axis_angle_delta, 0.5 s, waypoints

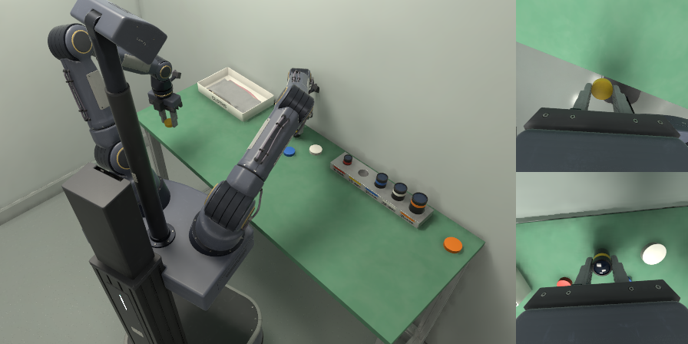R 636 -111 892, 0 0 -100, -30 -95 0, 33. L 349 257 981, 0 1 -100, 0 -100 -1, 38. Base. Camera -549 -680 2002, 59 37 -72, 52 -86 -2

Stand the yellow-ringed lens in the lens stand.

right position: -0.2 -0.7 6.3; gripper: 0.0
left position: 0.0 0.0 0.0; gripper: 2.8
base: 0.0 0.0 0.0
